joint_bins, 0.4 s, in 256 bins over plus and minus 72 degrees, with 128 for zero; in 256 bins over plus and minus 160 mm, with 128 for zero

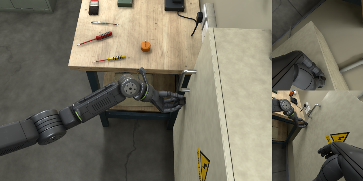R joints -3 137 29 144 -83 50 -100, 370 -178 1245, 0 0 -100, 100 0 0, 81, tips 13 -10 103, 18 89 104, 3 90 105, -11 90 102, -24 88 86. L joints 50 -2 -17 53 53 -53 149, 735 -15 1070, 73 -67 12, 8 26 96, 1, tips 11 -28 104, 18 -40 105, 5 -44 104, -10 -47 102, -23 -40 92. Torso joints 833. Camera 329 -222 1883, 33 36 -87, 74 -67 0

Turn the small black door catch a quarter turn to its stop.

128 128 128 128 128 128 128 255 128 128 128 128 128 128 128 128 128 128 128 128 128 128 128 128 128 128 129 128 128 128 17 120 157 145 130 112 136 129 120 131 127 120 130 128 126 128 128
